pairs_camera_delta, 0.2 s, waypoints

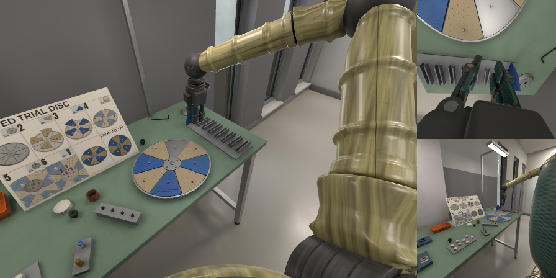R -58 -100 845, -7 68 73, -58 -62 53, 30. Base. Head -31 41. Camera 611, 0 -76 -65

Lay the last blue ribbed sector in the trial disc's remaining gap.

position x=-13 y=-52 z=+38 rotation rx=-2.5 ry=-1.7 rz=-3.4 | base forward=+0 left=+0 turn_left=+0.0
